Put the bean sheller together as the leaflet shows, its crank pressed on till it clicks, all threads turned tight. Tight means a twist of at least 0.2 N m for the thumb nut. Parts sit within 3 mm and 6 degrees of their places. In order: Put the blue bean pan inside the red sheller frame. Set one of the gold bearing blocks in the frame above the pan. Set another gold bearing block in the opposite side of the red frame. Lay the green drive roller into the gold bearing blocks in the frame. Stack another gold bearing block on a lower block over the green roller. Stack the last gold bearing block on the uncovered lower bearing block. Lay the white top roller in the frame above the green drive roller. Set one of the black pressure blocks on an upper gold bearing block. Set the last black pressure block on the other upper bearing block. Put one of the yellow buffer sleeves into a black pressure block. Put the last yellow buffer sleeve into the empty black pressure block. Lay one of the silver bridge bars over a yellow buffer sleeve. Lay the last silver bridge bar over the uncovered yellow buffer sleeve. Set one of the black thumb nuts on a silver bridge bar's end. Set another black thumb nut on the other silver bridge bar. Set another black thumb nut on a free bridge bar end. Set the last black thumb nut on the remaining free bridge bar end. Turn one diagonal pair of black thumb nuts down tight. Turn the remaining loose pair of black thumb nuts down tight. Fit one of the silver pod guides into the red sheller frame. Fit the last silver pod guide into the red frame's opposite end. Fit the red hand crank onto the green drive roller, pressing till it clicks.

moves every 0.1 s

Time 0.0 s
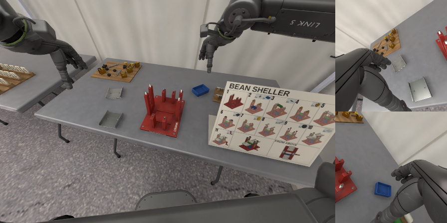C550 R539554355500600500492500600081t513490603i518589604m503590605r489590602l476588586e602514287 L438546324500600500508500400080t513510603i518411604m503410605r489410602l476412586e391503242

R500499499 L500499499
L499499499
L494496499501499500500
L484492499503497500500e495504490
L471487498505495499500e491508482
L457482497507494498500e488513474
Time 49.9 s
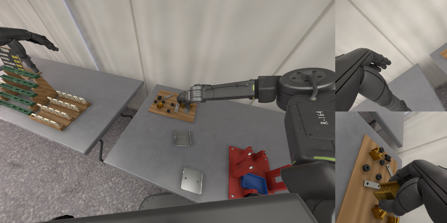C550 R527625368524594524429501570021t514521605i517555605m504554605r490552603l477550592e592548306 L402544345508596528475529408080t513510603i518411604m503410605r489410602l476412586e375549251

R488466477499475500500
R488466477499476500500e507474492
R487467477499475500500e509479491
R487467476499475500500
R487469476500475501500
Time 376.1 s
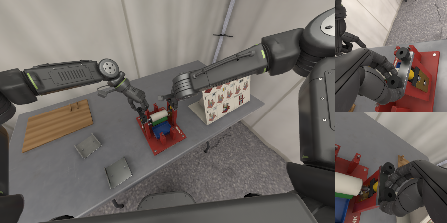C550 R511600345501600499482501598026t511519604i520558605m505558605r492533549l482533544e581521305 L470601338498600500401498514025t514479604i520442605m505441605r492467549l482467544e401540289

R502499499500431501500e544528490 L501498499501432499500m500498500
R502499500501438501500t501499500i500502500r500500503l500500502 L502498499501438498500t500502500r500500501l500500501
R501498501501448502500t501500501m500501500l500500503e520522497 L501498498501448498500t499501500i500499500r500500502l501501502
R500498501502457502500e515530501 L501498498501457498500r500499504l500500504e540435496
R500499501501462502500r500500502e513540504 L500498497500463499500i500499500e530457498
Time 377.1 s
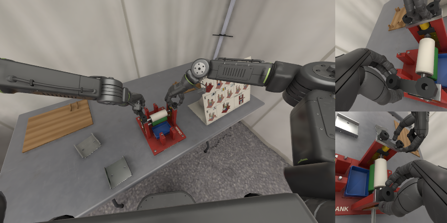C550 R512600346502600500401502490027t513519604i520559605m505559605r492534555l482533550e592545306 L470601338500600498479498402026t513480604i520441605m505440605r492466555l482467550e405522286

R500499498500446502500t500504500i500496500m500496500 L500497501502446500500t500496500i500504500m500504500
R500499498500471502500t500499500i500496500m500496500 L501498499502472500500t500501500i500504500m500504500
R500499498500509500500t500506499i499498500m500498500r500500499 L501499499501509500500t502493499i499501500m500502500e495501497
R499500499500540499500t501517495i499493498m500494497r500500497l500500498e527489486 L500500498500540500500t503482495i499505499m500506498r500500498l501500498
R500499499500562499500t502528489i498489496m499490495 L500500498499561501500t503472489i498510496m500510495e461514476
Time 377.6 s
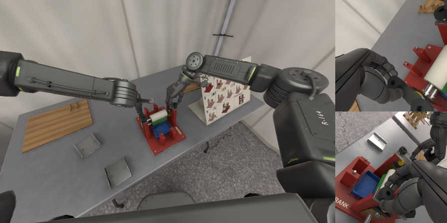C550 R511600345500600500408501461021t512522604i520556605m505555605r492534555l482533550e587549308 L470600338500600500508500400020t513478605i520445605m505445605r492466555l482467550e408523289

R500499499500570500500t504528489i498488496m499489495 L500500498500570500500t502471489i499512496m500511495r500500497e458523475
R499498499501569501500t506528489i498486496m499488496r500500498l501500498 L499500499500570500500t501472489i498514495m500514494l501500498
R499498498501564502500t506526489i498486495m500489496r500500498 L499499500501565499500t502474489r499500498e478521488
R499499497500560502500t506527489r500500498l500500498e500473494 L500499501501561498500i498513496m499515494r499500498l500500498
R499499498500560502500t505526490i498487496m500492497r500500498l500500498 L500499501501560498500t502476490i498512496r500500498l500500498
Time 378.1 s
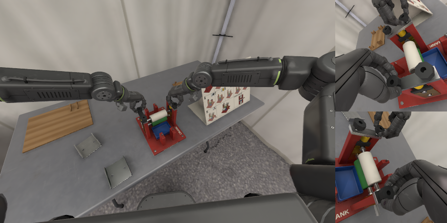C550 R512601346502600500413502549017t511524604i520555605m505553604r492534552l483533547e595535302 L470601338498600499426498432017t512475604i520446604m505444605r492466552l483467547e396531282

R498499499500562501500t505523492i498488497r500500498l500500498 L500499500501562498500t502477491i499511497m499513495r500500498
R498498499501566501500t507521493i498489497m500492497r500500498 L500499499500566498500t500477491i499510497m500511496r500500498l500500498
R498499500501571501500t507518494i498490497m500493497r499500498l500500498e462493518 L501499499500571498500t499478492i499509497m501509496r500500498e523535528
R498499500501574500500t507516495i499492497m500494497e445479519 L501499499499574498500t498480493r500499498l500499498
R499499500501572499500t505512497i499494498m500496498e431464515 L502499498499572498500t498486495i499506498m500507497l500499499e544510537
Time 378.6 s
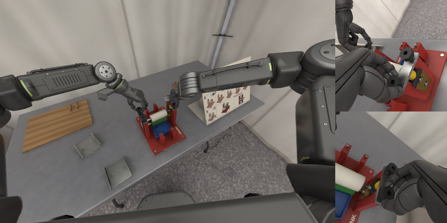C550 R512600346500600498474502597018t510524604i519555605m505554604r492534549l482533544e586532307 L469600338498600500400498505018t514476604i520446605m505445605r492466549l482467544e399545289

R499498500502554499500t502504499i500498500m500499500r501500500l500500501e439464508 L502499498499554498500t499495499i500502500m499503500r500500501l500500501e539500529
R499498500502533499500t500501500i500501501m500501501r501500501 L502499498499533499500t501500500i500499500m499500500
Rt501500500i500502501e478486500 Lt501500500i500498500m499498500
Rt502499500i500503500m500502500 Lt500500499i500497500m500497500
Rt502499500i500503500m500502500 L501499499t499501499i500497500m500497500
